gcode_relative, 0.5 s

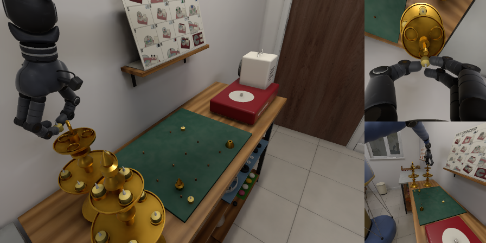R 918 34 1093, 18 15 -97, -29 95 9, 9, tips 0 -19 159, 15 17 160, -15 8 159. Base. Camera 421 186 1373, 47 -67 -57, -84 -55 -5

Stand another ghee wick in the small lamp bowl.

G91 G1 X-2.8 Y-0.4 Z-4.5 A0.0 B0.0 C0.0 S0.0
